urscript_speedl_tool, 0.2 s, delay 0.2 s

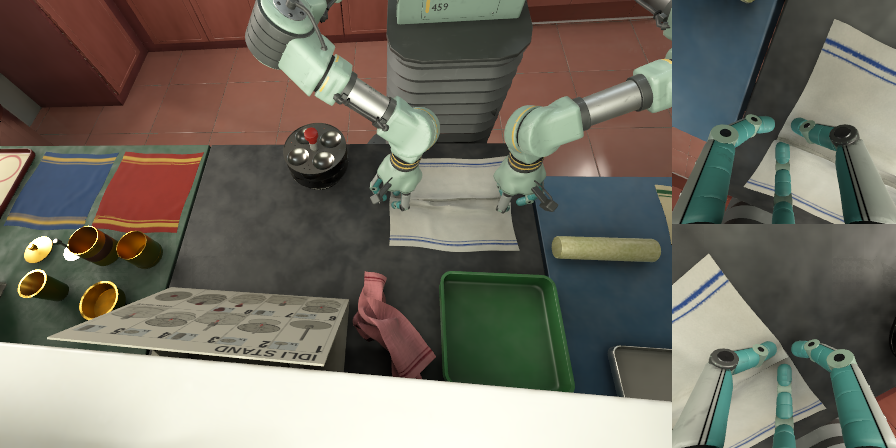R 49 735 428, -14 99 2, -36 -7 93, 22, tips 0 -18 146, 16 9 147, -17 11 146. L 316 735 400, 13 99 -3, -63 7 -77, 25, tips 0 18 146, 18 -11 147, -19 -13 146. Base. Camera 751, -11 89 44, 99 12 0

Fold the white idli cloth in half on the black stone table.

speedl(in_tool([-0.001, -0.003, 0.001, 0.00, 0.00, 0.00]), a=5) # right
rq_move(242) # right
set_thumb([0.000, 0.021, -0.004]) # right
set_index([-0.014, -0.008, -0.004]) # right
set_middle([0.014, -0.010, -0.004]) # right
speedl(in_tool([-0.001, 0.001, 0.004, 0.00, 0.00, 0.00]), a=5) # left
rq_move(235) # left
set_thumb([0.000, -0.026, -0.003]) # left
set_index([-0.020, 0.012, 0.000]) # left
set_middle([0.015, 0.010, -0.003]) # left
set_base([0.000, 0.000, 0.00])
